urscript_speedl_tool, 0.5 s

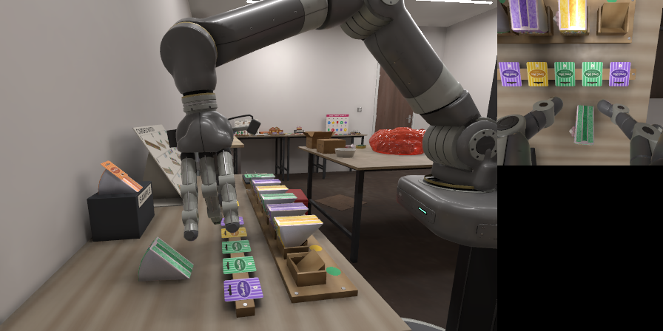R -64 163 450, 12 99 2, 8 1 -100, 52, tips 0 -39 175, 30 124 157, 0 37 178, -30 119 162. Base. Camera 1071, 0 19 98, 100 1 0

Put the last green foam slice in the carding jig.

speedl(in_tool([-0.196, 0.029, 0.020, 0.00, -0.61, 0.07]), a=5)
rq_move(168)
set_thumb([0.000, 0.000, 0.000])
set_index([0.000, 0.000, 0.000])
set_middle([0.000, 0.000, 0.000])
set_ring([0.000, -0.004, 0.003])
set_base([0.000, 0.000, 0.000])
